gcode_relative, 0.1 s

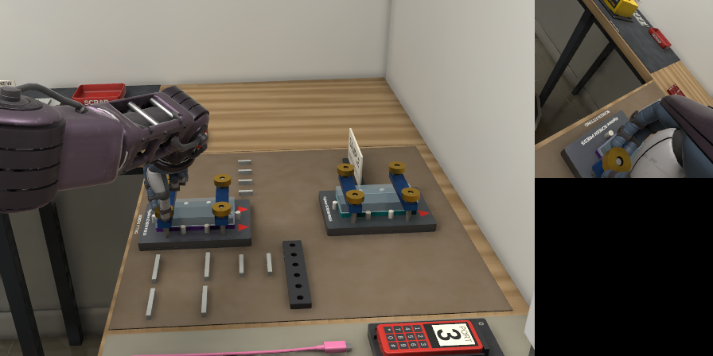R 372 -190 66, 0 0 -100, 7 100 0, 20, tips 13 22 104, 20 54 105, 5 56 105, -8 33 55, -18 33 49. Base. Camera 190 -968 537, 36 80 -48, 91 -42 -2

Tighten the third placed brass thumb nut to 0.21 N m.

G91 G1 X0.5 Y0.0 Z-0.4 A0.0 B0.0 C-3.5 S4.1
M100 (little) 0.4 0.0 -0.9
